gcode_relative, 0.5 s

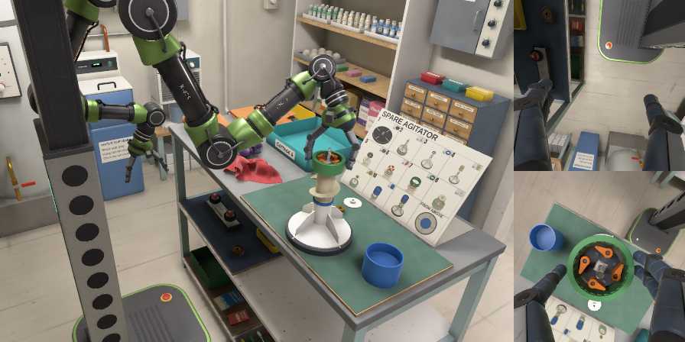R 484 -411 1125, -29 -19 -94, -55 83 0, 95, tips 0 -57 145, 12 55 146, -12 56 146. L 152 220 844, 10 0 -99, -99 0 -10, 126, tips 0 75 145, 12 -74 147, -12 -74 147. Base. Camera -190 -1143 1645, 45 74 -50, 86 -50 3

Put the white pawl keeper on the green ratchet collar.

T1 G91 G1 X34.3 Y30.1 Z16.4 A4.5 B1.3 C2.6 S67.6
T1 M100 (thumb) 0.0 15.7 0.0
T1 M100 (index) 0.0 -14.3 0.0
T1 M100 (middle) 0.0 -14.7 0.0
